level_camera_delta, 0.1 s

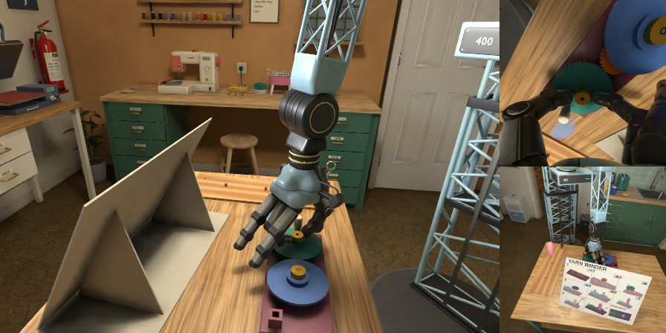R 109 416 560, 0 100 0, -85 0 -52, 31, tips 0 -29 158, 30 125 157, 0 26 160, -30 124 157. Camera 463, 1 40 91, 100 -2 0

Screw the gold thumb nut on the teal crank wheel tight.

R500500502500501500485t500509500i500500500m500494500r500500500
